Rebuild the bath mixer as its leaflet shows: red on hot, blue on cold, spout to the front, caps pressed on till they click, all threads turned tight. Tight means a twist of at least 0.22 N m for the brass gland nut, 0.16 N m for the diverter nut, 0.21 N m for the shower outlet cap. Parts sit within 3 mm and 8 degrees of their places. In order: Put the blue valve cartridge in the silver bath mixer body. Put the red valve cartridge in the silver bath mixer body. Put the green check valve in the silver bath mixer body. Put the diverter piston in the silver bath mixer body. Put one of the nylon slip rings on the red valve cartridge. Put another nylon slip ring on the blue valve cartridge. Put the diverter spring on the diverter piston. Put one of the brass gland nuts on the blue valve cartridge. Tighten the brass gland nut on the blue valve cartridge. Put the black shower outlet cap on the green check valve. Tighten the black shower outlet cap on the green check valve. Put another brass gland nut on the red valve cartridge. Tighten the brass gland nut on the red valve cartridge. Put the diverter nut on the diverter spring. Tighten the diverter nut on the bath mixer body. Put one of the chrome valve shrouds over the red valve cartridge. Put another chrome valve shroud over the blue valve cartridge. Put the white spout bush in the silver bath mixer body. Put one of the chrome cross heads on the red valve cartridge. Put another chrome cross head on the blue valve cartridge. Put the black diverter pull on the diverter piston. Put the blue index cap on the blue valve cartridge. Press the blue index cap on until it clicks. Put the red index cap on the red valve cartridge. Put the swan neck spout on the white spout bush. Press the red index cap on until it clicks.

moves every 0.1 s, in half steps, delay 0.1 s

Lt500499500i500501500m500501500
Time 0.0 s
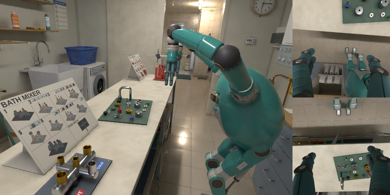C519 R554559563500600499480499402126t500425646i512574647m488574647e593515626 L535552481500600500520500598126t500575645i512426647m488426647e579516424

R504498506 L493506501t500491500i500509500m500509500
R513492515 L482514505500496500500t500488500i500512500m500512500
R526494533 L463528511497492501500t500489500i500511500m500511500
R540504551500502500500 L442546518495490502500t500492500i500511500m500511500
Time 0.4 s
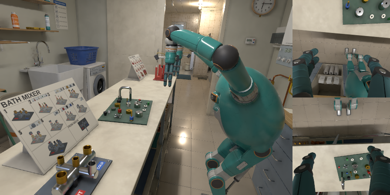C519 R555558565500600499480499402126t500425646i512574647m488574647e594515627 L532554481500600500518500598112t500565646i512436647m488436647e578516425

R553518569 L424562523495486502500t500494500i500511500m500511500
R563532580500502500500e567520577 L416572526494482504500t500494500i500511500m500511500
R569542585501502498500e579524579 L412580526493480505500t500494500i500511500m500511500
R571548586501504498500 L412582526493480505500t500493500i500511500m500511500e452520561
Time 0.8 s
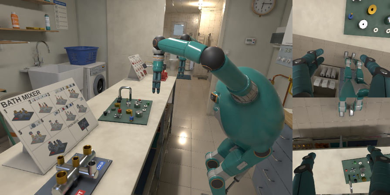C519 R567563581499600499479499402126t500425646i512574647m488574647e605518641 L516568486499600495507505600090t500557646i512449647m488449647e569518433

R565548581 L413584524495480506500t500492500i500511500m500511500e453524564
R558544573503502499500 L413582527495482506500t500492500i500511500m500511500
R543536552 L417578524496482505500t500491500i500512500m500512500
R526524533 L421568521496484505500t500491500i500512500m500512500
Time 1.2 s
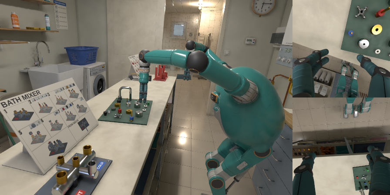C519 R581573597499600500477500403126t500425646i512574647m488574647e624525656 L497586492497600490493509599068t500548646i512462647m488462647e558524448

R514514518 L437552516496488505500t500491500i500512500m500512500
L458532513497492505500t500489500i500513500m500513500
L477514506t500488500i500507500m500507500
L492504503t500487499i500506499m500506499
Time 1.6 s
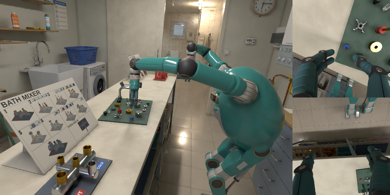C519 R584575601500600500477500403126t500425646i512574647m488574647e630528659 L485596495496599488484511598042t500536646i512477647m488477647e551533461

Lt500487499i500504499m500504499
L500500500t500497499i500504499m500504499
Lt500499500i500501500m500501500
Lt500499500
Lt500489497i500506498m500506498
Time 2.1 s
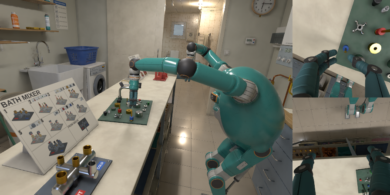C519 R584575601500600500477500403126t500425646i512574647m488574647e629528659 L485596495495599488484511598026t500525645i512482646m488482646e551534462

Lt500499500i500500501m500500501
Lt500499500i500501500m500501500
L502508505t500494499i500505499m500505499
L504518511t500501501i500499500m500499500
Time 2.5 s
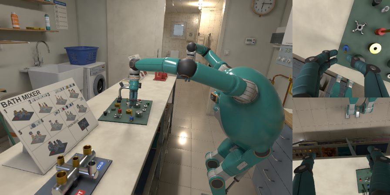C519 R584575601500600500477500403126t500425646i512574647m488574647e629528659 L485596495495599488484511598021t500521645i512483646m488483646e551534462

L505532513t500496499i500503499m500503499
L504544511t500502501i500496501m500496501
L502542505
L501532503
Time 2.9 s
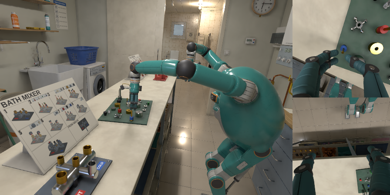C519 R584575601500600500477500403126t500425646i512574647m488574647e629528659 L486602498495599488484511598015t500518644i512485646m488485646e550536462

L500516500
L500506500
hold
hold
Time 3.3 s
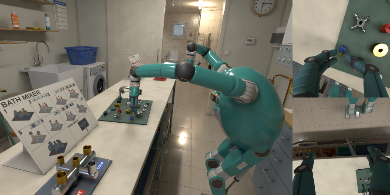C519 R584575601500600500477500403126t500425646i512574647m488574647e629528659 L486607498495599488484511598020t500519645i512482646m488482646e549538462

Lt500496500i500505500m500505500
hold
Lt500496500i500505500m500505500
Lt500496500i500505500m500505500
Lt500496500i500505500m500505500
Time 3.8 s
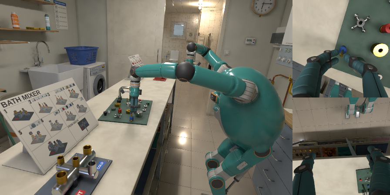C519 R584575601500600500477500403126t500425646i512574647m488574647e629528659 L486607498495599488484511598011t500515645i512487647m488487647e549538462

Lt500496500i500505500m500505500
Lt500496500i500505500m500505500
Lt500496500i500505500m500505500
Lt500499499i500502499m500501499
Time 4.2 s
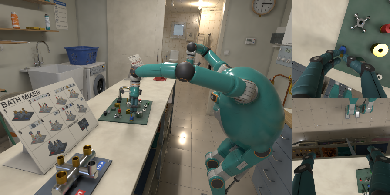C519 R584575601500600500477500403126t500425646i512574647m488574647e629528659 L486607498495599488484511598002t500511645i512491647m488493647e549538462

Lt500497498i500504498m500502499
Lt500496498m500501499
Lt500495498i500505498m500502499
L500498500
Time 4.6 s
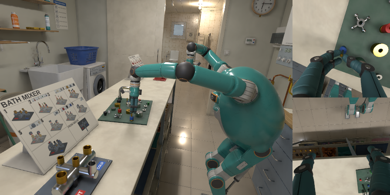C519 R584575601500600500477500403126t500425646i512574647m488574647e629528659 L486607498495599488484511598000t500510645i512492647m488495646e549538462

L500490500
L500476500
L500462500
L500456500
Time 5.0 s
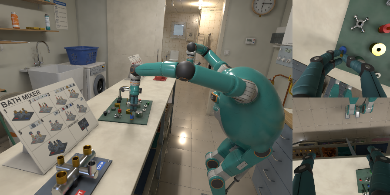C519 R584575601500600500477500403126t500425646i512574647m488574647e629528659 L486604498495599488484511598000t500510645i512492647m488496645e549537462

L500464500
L502478501
L499490502
hold
